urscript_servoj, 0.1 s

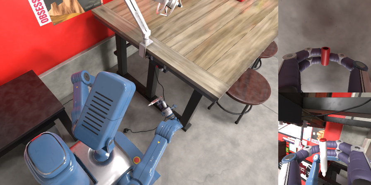R joints 113 -14 77 123 -100 22, 614 93 405, 14 92 37, 25 33 -91, 11, tips 0 -17 131, 12 11 130, -12 10 130. L joints 126 51 103 111 29 43, 421 443 60, 0 0 -100, 93 37 0, 14, tips 0 17 128, 12 -14 130, -12 -14 130. Torso joints 15. Camera -26 -311 1491, 43 40 -81, 71 -70 3
servoj([1.9696, -0.2461, 1.3503, 2.1447, -1.7536, 0.3855]) # right
rq_move(233) # right
set_thumb([0.000, -0.017, 0.131]) # right
set_index([0.012, 0.011, 0.130]) # right
set_middle([-0.012, 0.010, 0.130]) # right
servoj([2.2035, 0.8931, 1.7984, 1.9334, 0.5027, 0.7490]) # left
rq_move(227) # left
set_thumb([0.000, 0.017, 0.128]) # left
set_index([0.012, -0.014, 0.130]) # left
set_middle([-0.012, -0.014, 0.130]) # left
set_torso([0.015])

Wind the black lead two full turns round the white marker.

servoj([1.9703, -0.2465, 1.3513, 2.1445, -1.7540, 0.3850]) # right
rq_move(255) # right
set_thumb([0.000, 0.007, 0.113]) # right
set_index([0.012, -0.007, 0.119]) # right
set_middle([-0.012, -0.007, 0.120]) # right
servoj([2.2270, 0.9038, 1.8271, 1.8819, 0.5005, 0.7721]) # left
rq_move(254) # left
set_thumb([0.000, 0.009, 0.124]) # left
set_index([0.012, -0.005, 0.126]) # left
set_middle([-0.012, -0.005, 0.126]) # left
